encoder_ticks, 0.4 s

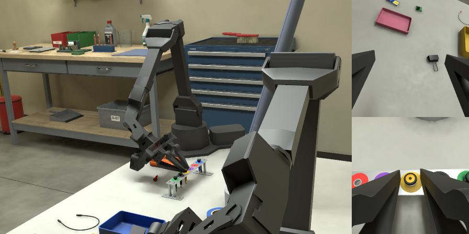R joints 48 11 130 59 67 45, 132 -154 55, -66 45 -61, 58 81 -3, 19. L joints -57 -23 135 56 82 85, 308 546 199, 64 -52 -57, -47 -85 24, 66. Camera 289 1048 551, -12 -95 -27, -99 14 -6
2589,2172,3527,2720,2805,2563,19,1399,1787,3584,2682,2983,3016,66

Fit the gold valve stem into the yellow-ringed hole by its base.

2568,2116,3524,2688,2852,2611,35,1399,1787,3584,2682,2983,3016,66
